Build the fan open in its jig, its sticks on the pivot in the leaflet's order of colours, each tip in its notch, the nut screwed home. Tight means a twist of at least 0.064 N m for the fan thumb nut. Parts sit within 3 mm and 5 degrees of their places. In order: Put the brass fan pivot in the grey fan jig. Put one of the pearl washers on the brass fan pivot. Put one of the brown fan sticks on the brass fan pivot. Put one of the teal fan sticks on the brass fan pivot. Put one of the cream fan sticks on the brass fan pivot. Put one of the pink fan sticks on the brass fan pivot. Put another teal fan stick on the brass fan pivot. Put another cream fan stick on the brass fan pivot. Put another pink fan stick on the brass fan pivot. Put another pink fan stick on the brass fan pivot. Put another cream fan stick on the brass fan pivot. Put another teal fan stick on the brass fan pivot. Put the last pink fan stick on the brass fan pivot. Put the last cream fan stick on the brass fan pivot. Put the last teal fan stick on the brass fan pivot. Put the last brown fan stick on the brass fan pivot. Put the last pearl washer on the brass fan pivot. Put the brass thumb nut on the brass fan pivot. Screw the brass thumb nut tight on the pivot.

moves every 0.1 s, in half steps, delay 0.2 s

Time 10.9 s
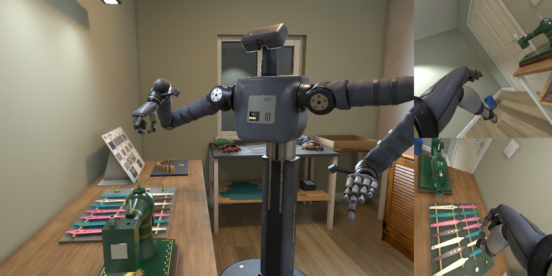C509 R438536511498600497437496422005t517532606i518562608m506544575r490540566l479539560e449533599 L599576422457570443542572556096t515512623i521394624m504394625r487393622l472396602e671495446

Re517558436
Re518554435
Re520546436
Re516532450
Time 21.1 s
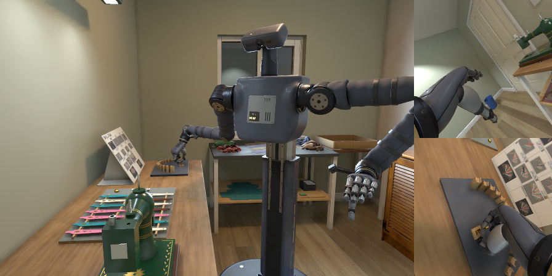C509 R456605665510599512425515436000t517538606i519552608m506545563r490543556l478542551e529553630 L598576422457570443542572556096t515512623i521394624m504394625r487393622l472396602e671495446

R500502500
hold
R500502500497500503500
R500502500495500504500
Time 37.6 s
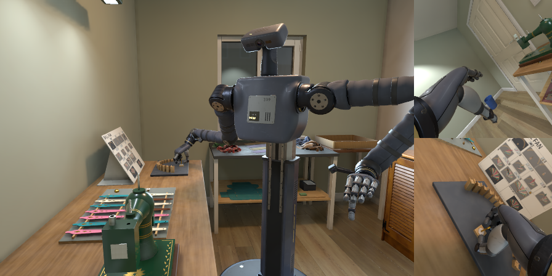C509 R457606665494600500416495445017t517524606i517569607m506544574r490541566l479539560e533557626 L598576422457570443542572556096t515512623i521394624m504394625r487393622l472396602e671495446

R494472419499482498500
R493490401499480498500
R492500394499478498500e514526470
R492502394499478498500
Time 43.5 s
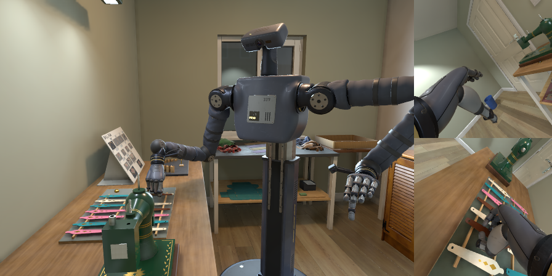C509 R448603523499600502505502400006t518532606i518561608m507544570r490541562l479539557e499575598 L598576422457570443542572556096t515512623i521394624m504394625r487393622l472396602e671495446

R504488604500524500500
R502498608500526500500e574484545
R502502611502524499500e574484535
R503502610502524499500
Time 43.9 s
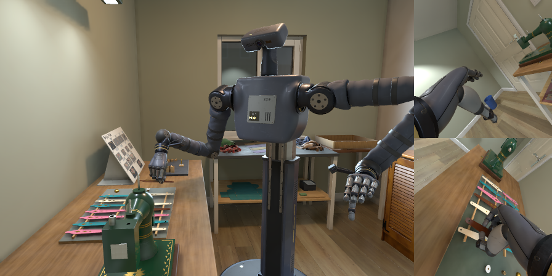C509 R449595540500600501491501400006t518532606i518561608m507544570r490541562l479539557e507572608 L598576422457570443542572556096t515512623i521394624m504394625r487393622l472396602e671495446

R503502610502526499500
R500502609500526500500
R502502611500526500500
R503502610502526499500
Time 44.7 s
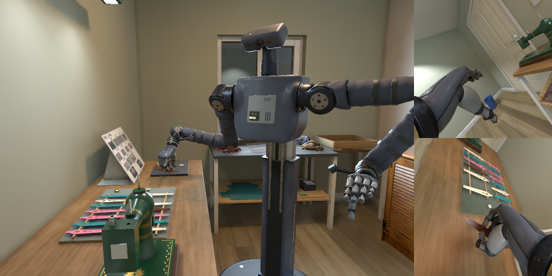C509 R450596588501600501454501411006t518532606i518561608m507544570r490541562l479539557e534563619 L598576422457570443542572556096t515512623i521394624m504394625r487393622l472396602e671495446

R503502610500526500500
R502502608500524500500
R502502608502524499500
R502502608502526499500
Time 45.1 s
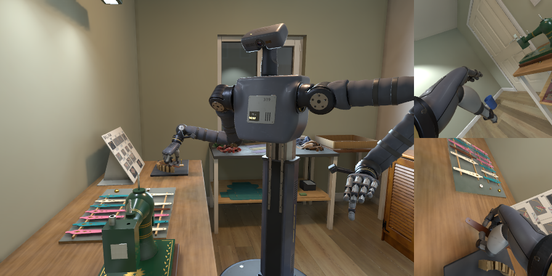C509 R451596612501600500438501422006t518532606i518561608m507544570r490541562l479539557e539559622 L598576422457570443542572556096t515512623i521394624m504394625r487393622l472396602e671495446

R502500608501526502500
R502500608501526502500
R503500610502526499500e483488517
R503502610502524499500
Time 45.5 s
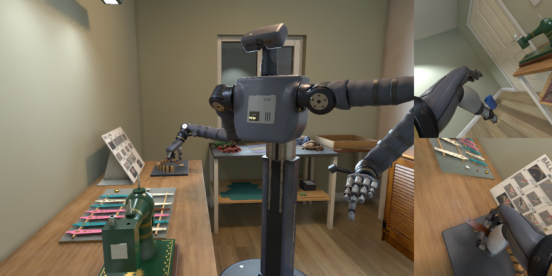C509 R451596635501600500424501435006t518532606i518561608m507544570r490541562l479539557e539555625 L598576422457570443542572556096t515512623i521394624m504394625r487393622l472396602e671495446

R502502608503524500500
R501500601503524500500
R502500590500522500500
R501500570500516500500
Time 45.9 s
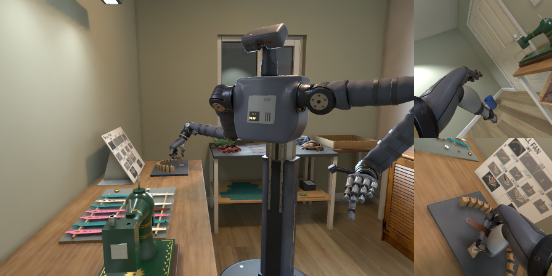C509 R452596659501600500413501450006t518532606i518561608m507544570r490541562l479539557e535552630 L598576422457570443542572556096t515512623i521394624m504394625r487393622l472396602e671495446

R502500546503510500500
R501500523503506500500
R499500508
hold
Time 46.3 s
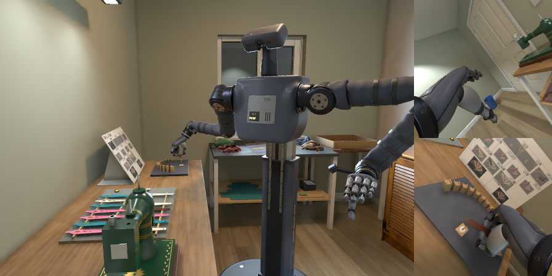C509 R452596675501600500408501462006t518532606i518561608m507544570r490541562l479539557e530548634 L598576422457570443542572556096t515512623i521394624m504394625r487393622l472396602e671495446

R500500500502500499500
hold
hold
R503504500498500501500
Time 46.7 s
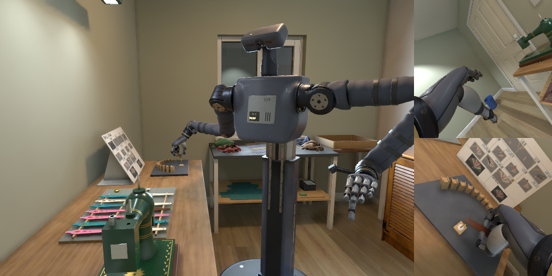C509 R452596676501600500407501463006t518532606i518561608m507544570r490541562l479539557e529548634 L598576422457570443542572556096t515512623i521394624m504394625r487393622l472396602e671495446

R503508500497498503500
R504510502497498503500
R504510502497500503500
R503508500
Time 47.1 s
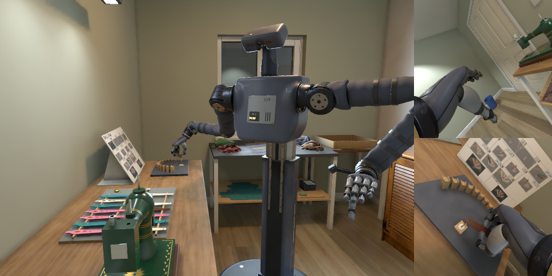C509 R453597676500600499407500462006t518532606i518561608m507544570r490541562l479539557e529548634 L598576422457570443542572556096t515512623i521394624m504394625r487393622l472396602e671495446

R500508500
R500508500
R500506500
R500506500
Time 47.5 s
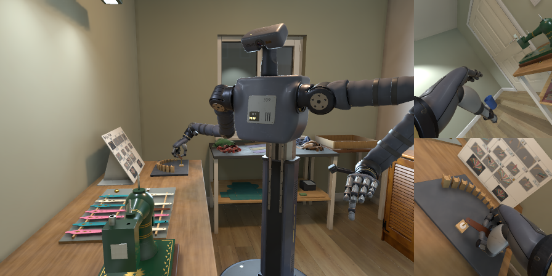C509 R453599676499600498407499462006t518532606i518561608m507544570r490541562l479539557e529549633 L598576422457570443542572556096t515512623i521394624m504394625r487393622l472396602e671495446

R499508498
R499508498
R500506500
R500506500
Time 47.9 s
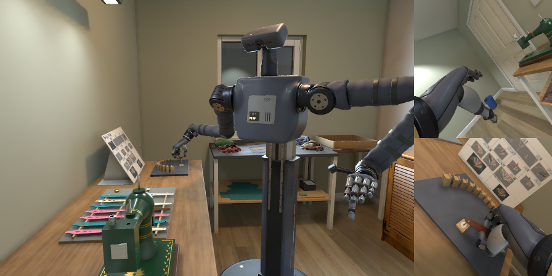C509 R453601676499600498407499462006t518532606i518561608m507544570r490541562l479539557e528549633 L598576422457570443542572556096t515512623i521394624m504394625r487393622l472396602e671495446

R500508500
R500508500
R500506500
R500504500
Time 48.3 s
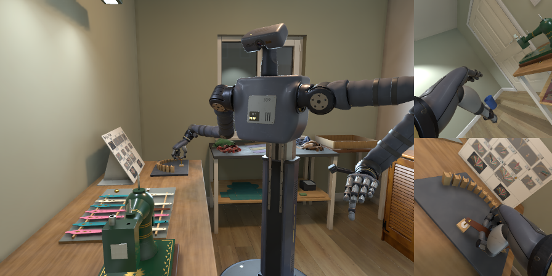C509 R453602676499600498407499462006t518532606i518561608m507544570r490541562l479539557e528550633 L598576422457570443542572556096t515512623i521394624m504394625r487393622l472396602e671495446

hold
hold
R502494499503498500500
R502488499504498502500
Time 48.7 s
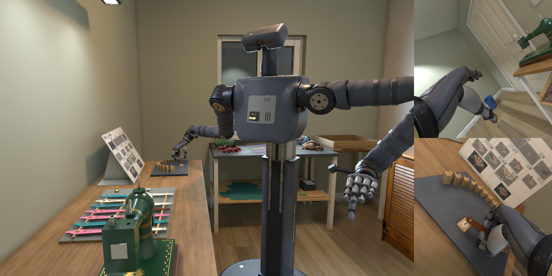C509 R453603676499600498407499462006t518532606i518561608m507544570r490541562l479539557e528550632 L598576422457570443542572556096t515512623i521394624m504394625r487393622l472396602e671495446

hold
hold
R500502500
R500506500
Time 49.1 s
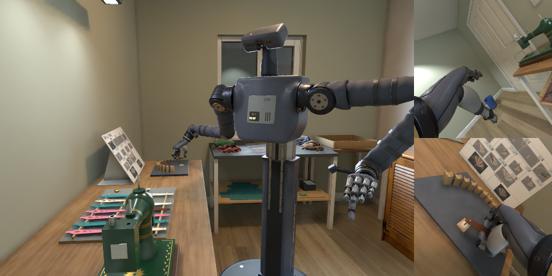C509 R453602676499600500408499462006t518532606i518561608m507544570r490541562l479539557e529550632 L598576422457570443542572556096t515512623i521394624m504394625r487393622l472396602e671495446

R500508500
R500506500
hold
R500502500
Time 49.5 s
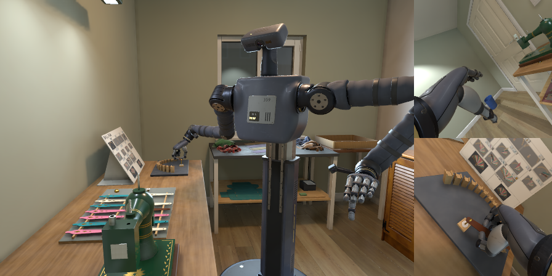C509 R453603676499600500408499462006t518532606i518561608m507544570r490541562l479539557e529550632 L598576422457570443542572556096t515512623i521394624m504394625r487393622l472396602e671495446

hold
hold
R498494501503500500500
R498488501506500500500
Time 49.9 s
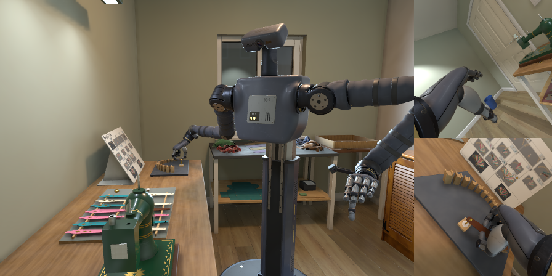C509 R453603676499600500408499462006t518532606i518561608m507544570r490541562l479539557e529550632 L598576422457570443542572556096t515512623i521394624m504394625r487393622l472396602e671495446

hold
hold
R502504499
R500506500
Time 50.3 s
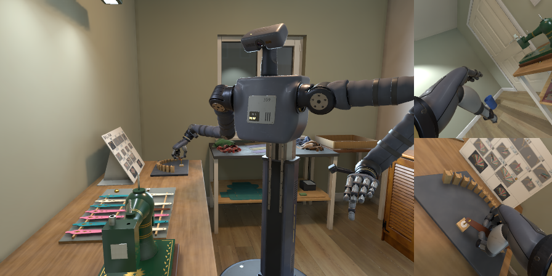C509 R453602676498600502408499462006t518532606i518561608m507544570r490541562l479539557e530550632 L598576422457570443542572556096t515512623i521394624m504394625r487393622l472396602e671495446

R500506500
R500506500
hold
hold
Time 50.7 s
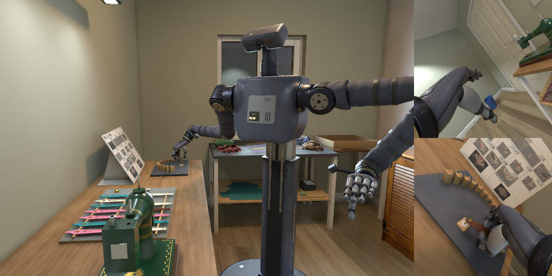C509 R453603676498600502408499461006t518532606i518561608m507544570r490541562l479539557e529550632 L598576422457570443542572556096t515512623i521394624m504394625r487393622l472396602e671495446

hold
R500506500
R500512500497500500500
R499520498
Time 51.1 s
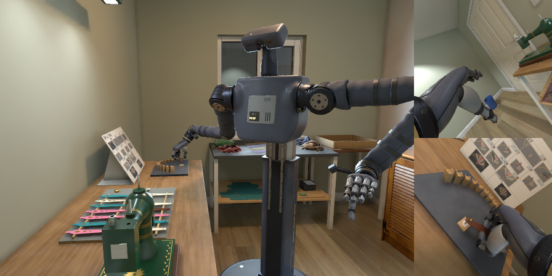C509 R453603676498600502408499462006t518532606i518561608m507544570r490541562l479539557e529551632 L598576422457570443542572556096t515512623i521394624m504394625r487393622l472396602e671495446

R497524500496500498500
R498520501496500498500
R498514501497500500500
hold
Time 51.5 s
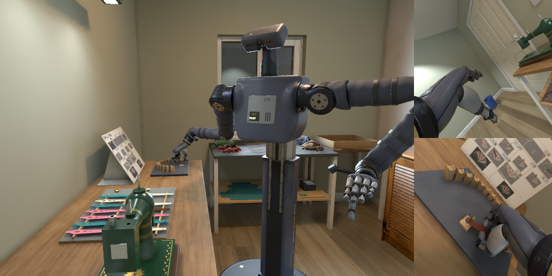C509 R453608676499600499408499462006t518532606i518561608m507544570r490541562l479539557e527551631 L598576422457570443542572556096t515512623i521394624m504394625r487393622l472396602e671495446

hold
hold
hold
Rt499500500
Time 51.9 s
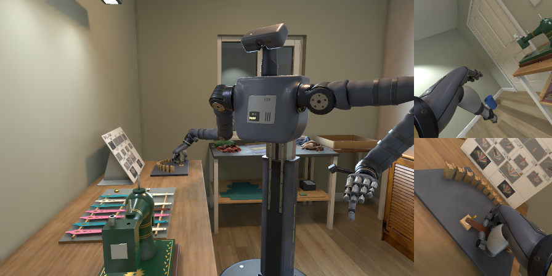C509 R453609676499600499408499462006t518532606i518561608m507544570r490541562l479539557e526552631 L598576422457570443542572556096t515512623i521394624m504394625r487393622l472396602e671495446

Rt500500499i500499500
Rt500499500i500501500
Rt500498500i500503500
Rt500496502i500504500
Rt500494501i499507500m500500501r500500501l500500501
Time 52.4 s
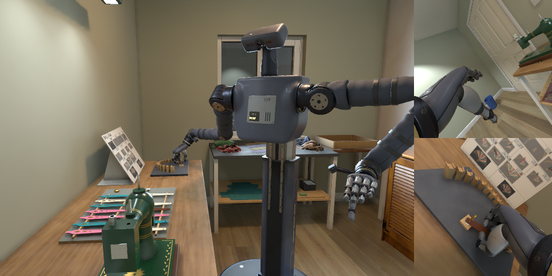C509 R453609676499600499408499462006t518531606i518561609m507544570r490541562l479539557e526552631 L598576422457570443542572556096t515512623i521394624m504394625r487393622l472396602e671495446

Rt500496500m500500502r500500502
Rm500500503l500500502
Ri500501499r500500502
hold
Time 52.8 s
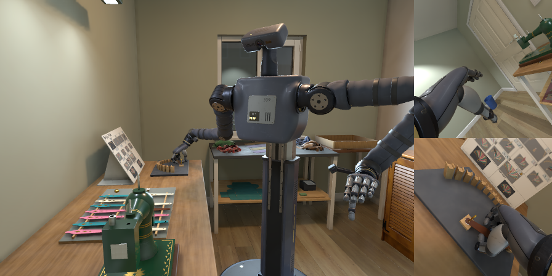C509 R453609676499600499408499462015t518525607i517568608m507544571r490541563l478539558e526552631 L598576422457570443542572556096t515512623i521394624m504394625r487393622l472396602e671495446

Rm500500501r500499501
Rr500499501l501500501
R500498500
R500490500
R500476500
R502452499
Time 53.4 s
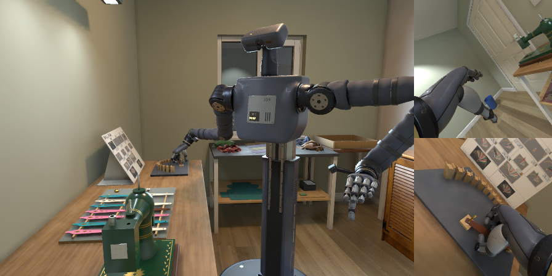C509 R453609676499600499408499462016t518525607i517569607m507544574r490540566l479539560e526552631 L598576422457570443542572556096t515512623i521394624m504394625r487393622l472396602e671495446

R501436492498498501500
R501446460500492500500
R499466425500486500500
R499486402499484498500
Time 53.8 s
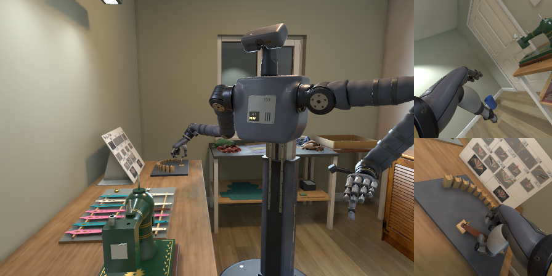C509 R453598674499600499408498460016t518525607i517569607m507544574r490540566l479539560e529549633 L598576422457570443542572556096t515512623i521394624m504394625r487393622l472396602e671495446

R498498392499482498500
R498502392500482500500
R498502392498482501500
R500500391497482500500
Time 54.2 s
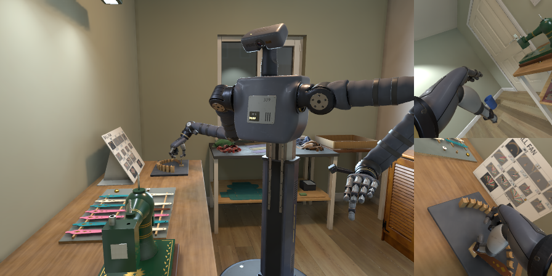C509 R453595653500600499414499449016t518525607i517569607m507544574r490540566l479539560e537553628 L598576422457570443542572556096t515512623i521394624m504394625r487393622l472396602e671495446

R500500391499480498500
R498500392499480498500e509522474
R498502392500482500500
R497502390500482500500
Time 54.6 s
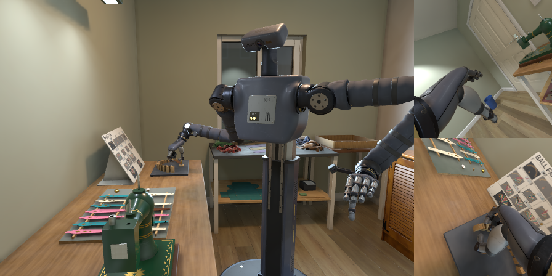C509 R453595629500600500422500437016t518525607i517569607m507544574r490540566l479539560e543557623 L599576422457570443542572556096t515512623i521394624m504394625r487393622l472396602e671495446

R500500391497482500500
R498500392497480500500
R498500392500480500500
R498500392500482500500
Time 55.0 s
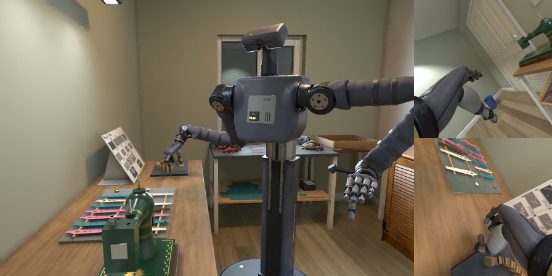C509 R452595606500600499431500427016t518525607i517569607m507544574r490540566l479539560e543561618 L598576422457570443542572556096t515512623i521394624m504394625r487393622l472396602e671495446

R498500392500482500500e476524478
R498500392500482500500e470524480
R498500392500482500500e464504510
R499500393499482498500e453486534
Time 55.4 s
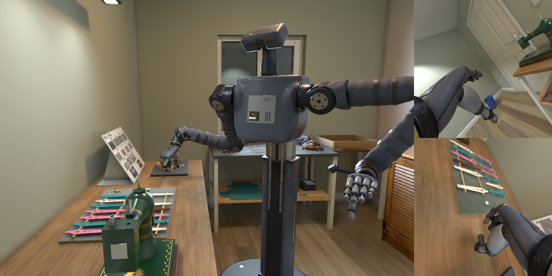C509 R452596582500600500442500418016t518525607i517569607m507544574r490540566l479539560e539565614 L598576422457570443542572556096t515512623i521394624m504394625r487393622l472396602e671495446

R501500392499480498500e443498519
R501500392498480501500
R498500392498482501500
R497500390500482500500
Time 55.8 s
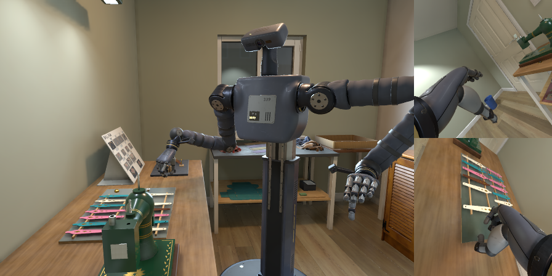C509 R452596558501600500455501411016t518525607i517569607m507544574r490540566l479539560e529566617 L598576422457569443542572556096t515512623i521394624m504394625r487393622l472396602e671495446

R500500391500482500500
R499500393500482500500e431530443
R498500392500482500500e433528436
R500500391499482498500e434522430
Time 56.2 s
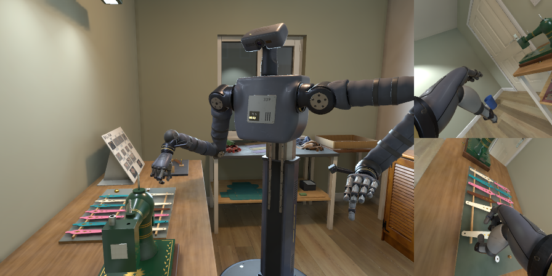C509 R452596534501600501467501406016t518525607i517569607m507544574r490540566l479539560e514572609 L598576422457570443542572556096t515512623i521394624m504394625r487393622l472396602e671495446

R500500391497482500500e438518426
R498498392498482501500e444514421
R498498392498480501500e448508416
R501500392500480500500e452504412
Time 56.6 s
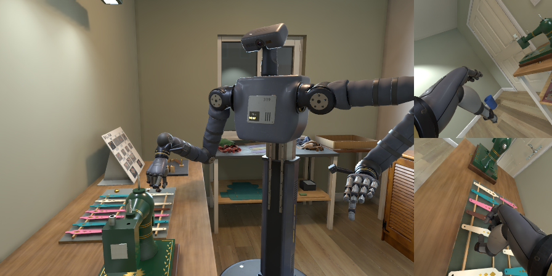C509 R451596511501600501481501402016t518525607i517569607m507544574r490540566l479539560e499577594 L598576422457570443542572556096t515512623i521394624m504394625r487393622l472396602e671495446

R501500392500482500500
R500500391498482501500
R499502396498482501500
R500518413498486501500
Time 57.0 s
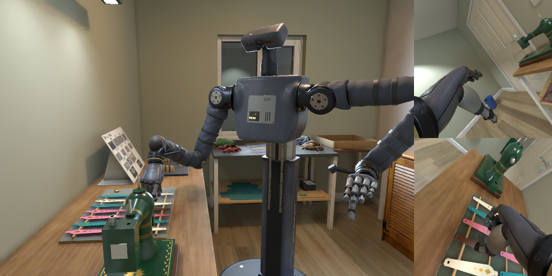C509 R451596487500600502495502400016t518525607i517569607m507544574r490540566l479539560e488578575 L598576422457570443542572556096t515512623i521394624m504394625r487393622l472396602e671495446

R500532438497490500500
R500534466
R499528490
R501516502500500500500
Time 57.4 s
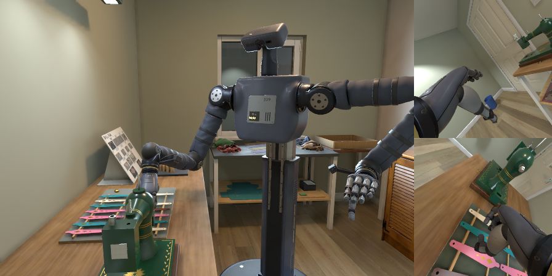C509 R451601470500600502505502400016t518525607i517569607m507544574r490540566l479539560e483576559 L598576422457570443542572556096t515512623i521394624m504394625r487393622l472396602e671495446

R501506502
hold
hold
R500508500
R500516500
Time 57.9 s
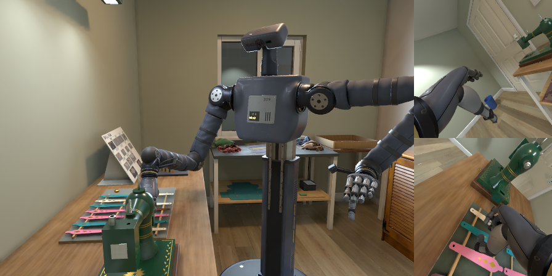C509 R451604469500600502505502400016t518525607i517569607m507544574r490540566l479539560e484576559 L598576422457570443542572556096t515512623i521394624m504394625r487393622l472396602e671495446

R501524502
R501528502
R500526500
R498518501
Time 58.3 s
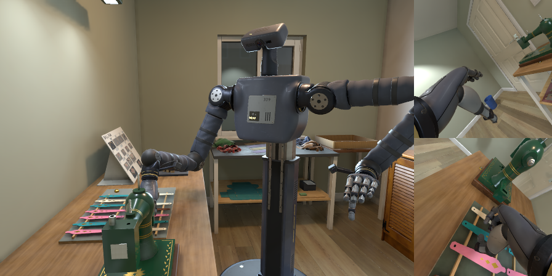C509 R451607469500600502505502400016t518525607i517569607m507544574r490540566l479539560e484577559 L598576422457570443542572556096t515512623i521394624m504394625r487393622l472396602e671495446

R500510503
hold
R500500500
hold
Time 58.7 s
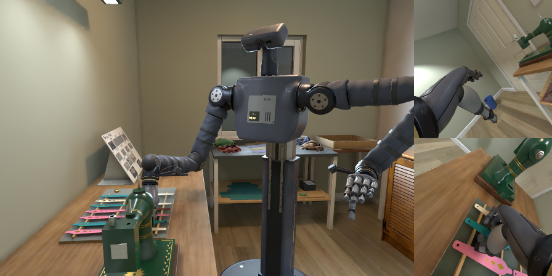C509 R451611470500600502505502400016t518525607i517569607m507544574r490540566l479539560e485577560 L598576422457570443542572556096t515512623i521394624m504394625r487393622l472396602e671495446

Rt500504499i500496500
Rt500505499i500495500
hold
Rt500502500i501495500
Ri501495500
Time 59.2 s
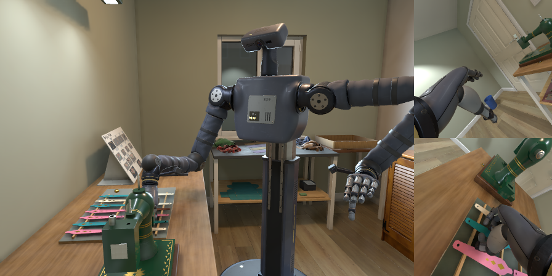C509 R451611470500600502505502400010t518529606i517565608m507544574r490540566l479539560e485577560 L598576422457570443542572556096t515512623i521394624m504394625r487393622l472396602e671495446

Rt500501500i501495500
Rt500503500i500495500
Rt500500499i500499499m500500499r500500499l500500499
Rm500500498r500501498l500500498
Rt500500499m500500497
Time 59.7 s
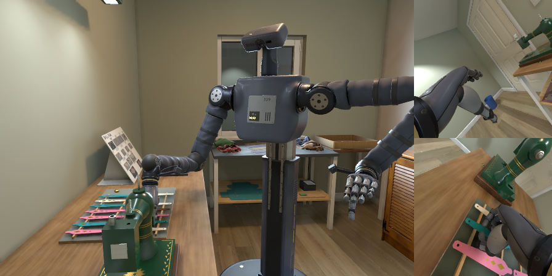C509 R451611470500600502505502400007t517530606i518560608m507544574r490540566l479539560e485577560 L598576422457570443542572556096t515512623i521394624m504394625r487393622l472396602e671495446

R500498500t500502500i500499500r500501498l500500498
R500488500
R500474500i500498500e500500494
R500452506m500500499
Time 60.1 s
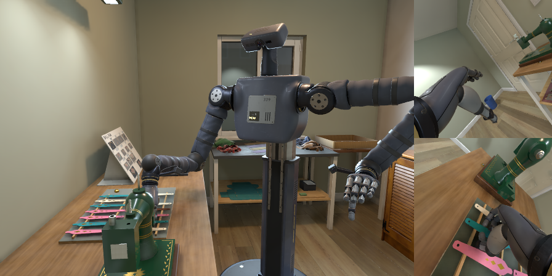C509 R451611470500600502505502400007t517530606i518560607m507544571r491541564l479539558e485577560 L598576422457570443542572556096t515512623i521394624m504394625r487393622l472396602e671495446

R499434514500502500500r499500499
R499438545500506500500
R500456578500510500500
R500478602500514500500
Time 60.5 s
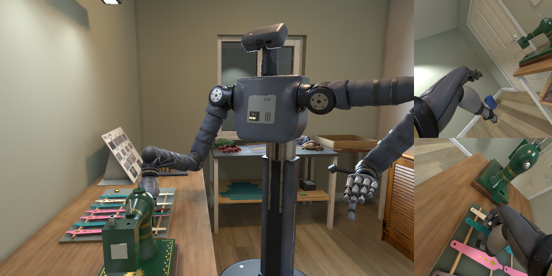C509 R451601471500600502504502400006t517531606i518561608m507544570r490541563l479539557e484576560 L598576422457570443542572556096t515512623i521394624m504394625r487393622l472396602e671495446

R498494609500516500500e533508589
R499502611502516499500e542504590
R500502612502516499500e543496592
R500502612502516499500e547492591
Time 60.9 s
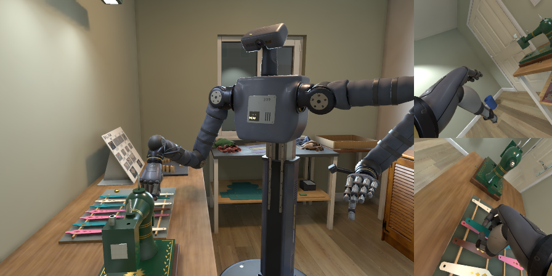C509 R451595491499600501494501400006t517531606i518561608m507544570r490541562l479539557e488578576 L598576422457570443542572556096t515512623i521394624m504394625r487393622l472396602e671495446

R499502613502516499500e552488587
R497502612502516499500e557482580
R499502611500516500500e563478575
R499502611500516500500e565476568
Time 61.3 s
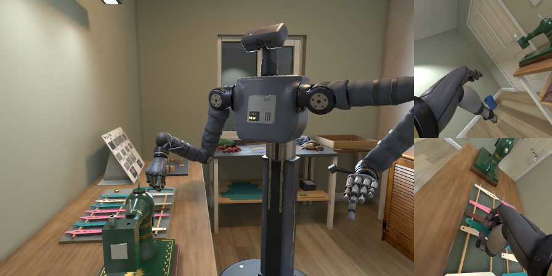C509 R451595515500600501482501402006t517531606i518561608m507544570r490541562l479539557e498576595 L598576422457570443542572556096t515512623i521394624m504394625r487393622l472396602e671495446

R499502611503516500500
R499502611503516500500
R499502611502516499500
R500502612502518499500
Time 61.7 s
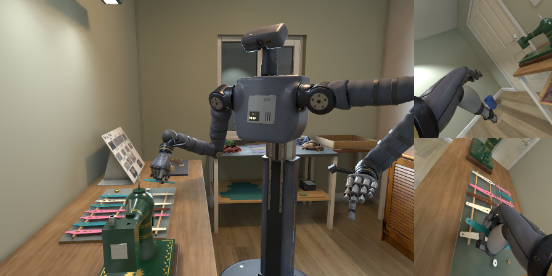C509 R451595539500600501470501405006t517531606i518561608m507544570r490541562l479539557e513571611 L598576422457570443542572556096t515512623i521394624m504394625r487393622l472396602e671495446

R500502612500518500500e563470528
R499502611500516500500e558472522
R499502611502516499500e548472520
R499502611502516499500
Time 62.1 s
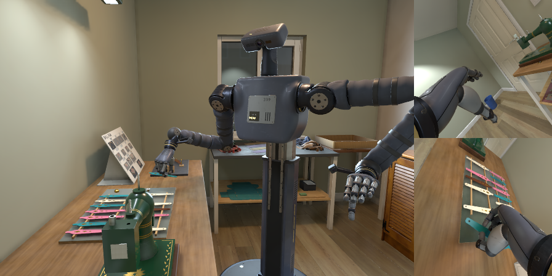C509 R450596564500600501458501409006t517531606i518561608m507544570r490541562l479539557e527564620 L598576422457570443542572556096t515512623i521394624m504394625r487393622l472396602e671495446

R499502611501516502500
R499502611501516502500
R500502609502516499500
R500502609502516499500
